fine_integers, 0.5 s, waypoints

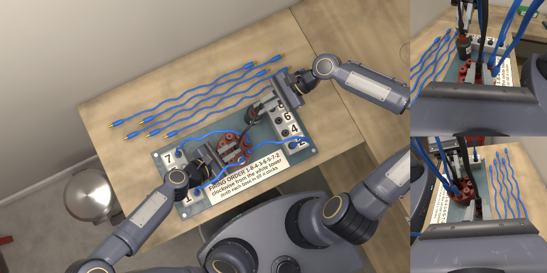R 446 -141 131, -1 81 -58, 100 1 0, 14. L 373 -18 108, 12 -88 -45, -99 -14 0, 14. Base. Camera 296 116 1138, 14 -7 -99, -44 -90 0
44639,-14089,13052,-16445,-16540,-8416,1359,37333,-1838,10807,16702,-14570,10250,1357,0,0,0

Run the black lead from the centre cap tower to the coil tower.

44639,-14089,12052,-16684,-16628,-8356,0,37333,-1838,10007,16904,-14669,10092,0,-18,-12,0
